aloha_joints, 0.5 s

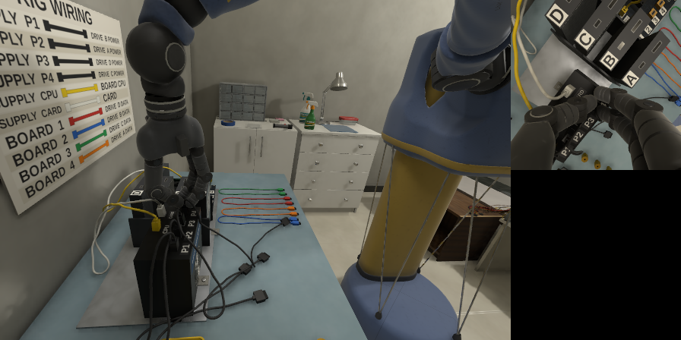R joints 119 36 105 80 58 38 21, 376 -1006 979, -17 4 -98, -60 79 13, 0, tips 0 -10 176, 15 6 177, -15 10 178. Torso joints 681. Base. Camera 787 -902 1231, -91 9 -41, 7 100 7
[2.076, 0.626, 1.825, 1.388, 1.011, 0.655, 0.366, 0.00, 0.000, -0.010, 0.176, 0.015, 0.006, 0.177, -0.015, 0.010, 0.178, 0.681, 0.000, 0.000, 0.000]

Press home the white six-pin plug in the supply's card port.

[2.074, 0.624, 1.824, 1.390, 1.010, 0.653, 0.365, 0.16, 0.000, -0.024, 0.177, 0.015, 0.022, 0.178, -0.015, 0.023, 0.178, 0.681, 0.000, 0.000, 0.000]
